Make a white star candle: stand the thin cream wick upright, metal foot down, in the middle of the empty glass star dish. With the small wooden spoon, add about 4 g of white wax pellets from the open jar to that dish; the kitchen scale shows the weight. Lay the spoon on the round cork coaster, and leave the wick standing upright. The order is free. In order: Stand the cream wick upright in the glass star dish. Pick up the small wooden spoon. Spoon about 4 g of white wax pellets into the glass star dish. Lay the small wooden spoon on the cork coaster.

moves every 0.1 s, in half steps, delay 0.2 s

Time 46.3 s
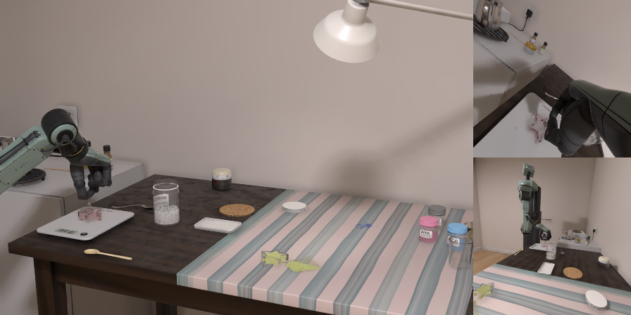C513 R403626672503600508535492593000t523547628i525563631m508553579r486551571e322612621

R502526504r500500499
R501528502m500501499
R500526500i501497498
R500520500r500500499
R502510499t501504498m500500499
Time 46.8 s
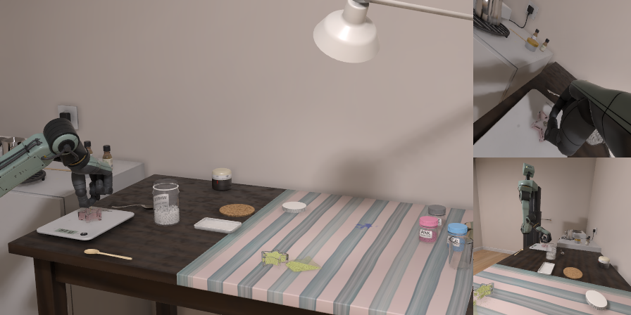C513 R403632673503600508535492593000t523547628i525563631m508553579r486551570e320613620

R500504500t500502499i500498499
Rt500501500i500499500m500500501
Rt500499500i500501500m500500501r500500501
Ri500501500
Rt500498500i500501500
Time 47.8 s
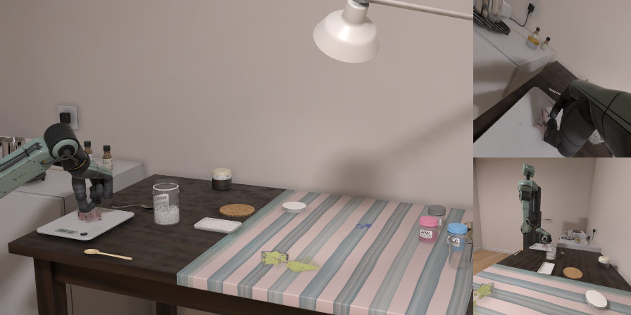C513 R403634673503600508535492593000t522543628i525567631m508554579r486551571e319613620

Rm500499508r500499505
hold
Rm500500503r500499502
hold
hold
R500492500
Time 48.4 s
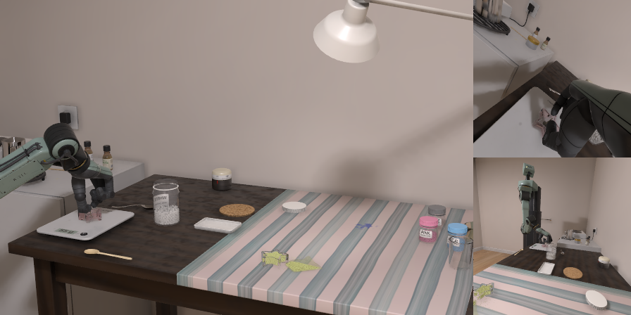C513 R403634673503600508535492593004t522539628i524573631m508553589r486548579e319613620

R501484497
R507478490
R513474479t500499500i500502499
R525482456
R535496435i499502500
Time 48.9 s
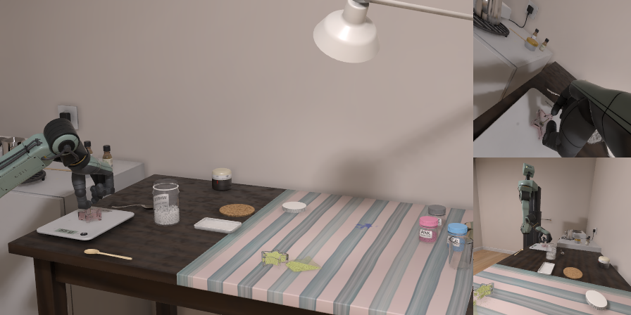C513 R404631671503600508535492593004t522539628i524573631m508553589r486548579e320613620

R542504421t500499500
R546508416498498501500
R545510415496498502500
R545508415
R547508414
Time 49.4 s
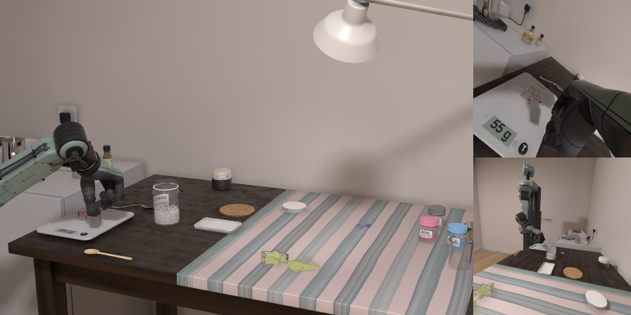C513 R415630652503600508534492594007t522538628i524575631m508553589r486548579e328611617

R547508414
R546508416496500500500
R546508416
R542510421
R538514428498500501500
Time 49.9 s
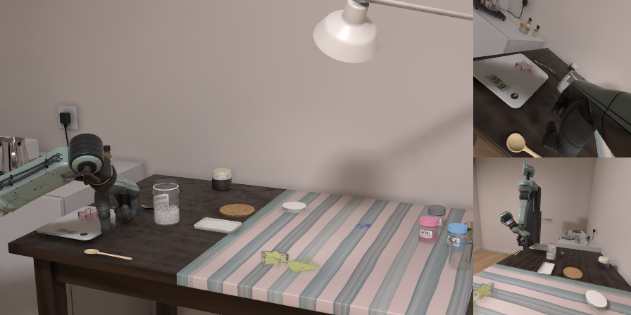C513 R428633628502600506534493594007t522538628i524575631m508553589r486548579e341607610

R528522449
R515528469497500499500
R506526489
R501516497
R500508500
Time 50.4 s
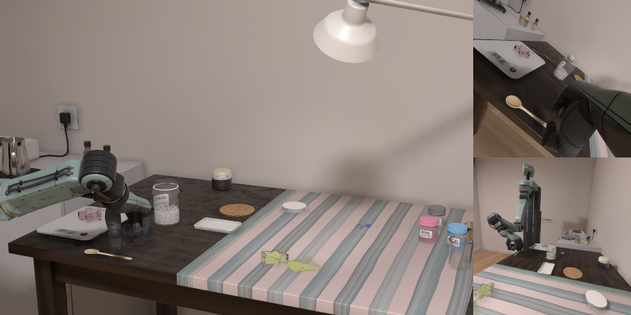C513 R436639613501600506533494594007t522538628i524575631m508553589r486548579e349602603

R500504500
hold
hold
hold
R500510500
R500518500
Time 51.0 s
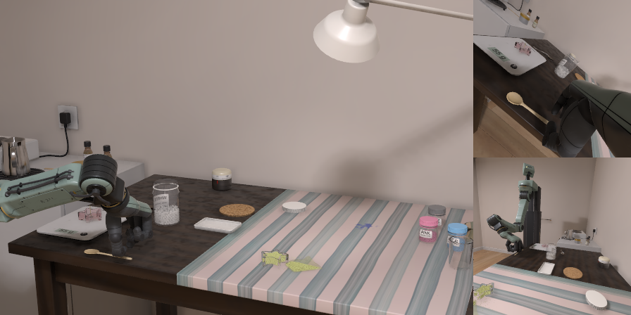C513 R436640613502600505533495594007t522538628i524575631m508553589r486548579e349602603

R500520500
R500516500
R500512500
R500508500
R500504500
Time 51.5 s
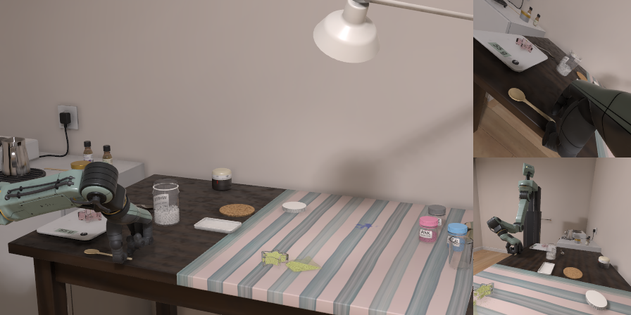C513 R436645613502600505533495594007t522538628i524575631m508553589r486548579e348603603

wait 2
Rt500503500i501496500
Rt500505500i501495500
Ri501495500
Ri500495500
Rt500502500i500495500
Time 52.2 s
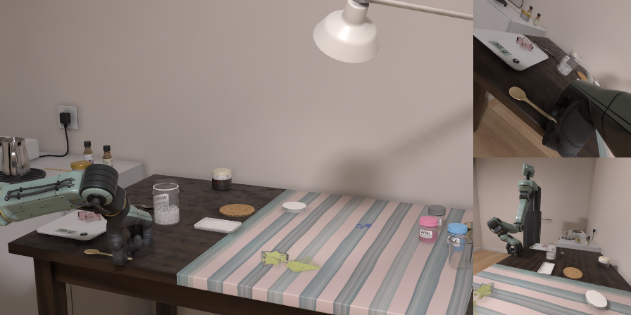C513 R436645613502600505533495594003t522540628i524572631m508553589r486548579e348603603

Rt500502500i500495500
Rt500503500i501495500
Rt500504500i500499500
Rt500501499i500498499
Rt501504497i501496497m500500497r500501497
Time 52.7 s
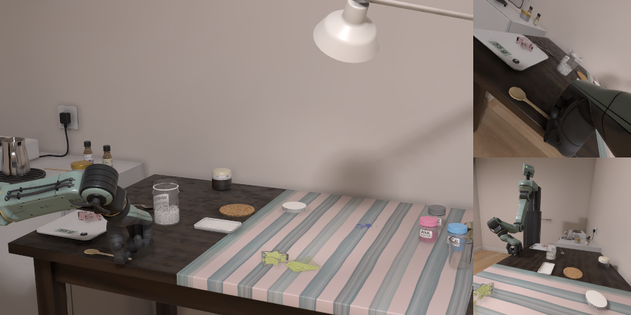C513 R436645613502600505533495594000t522544629i525566631m508553589r486548579e348603603

R500502500t501506496i502493496m500499496r500500496
hold
Rt500505498m500500496r500500497
Rt500503499i500496498m500500496r500500497
Rm500500496r500501497
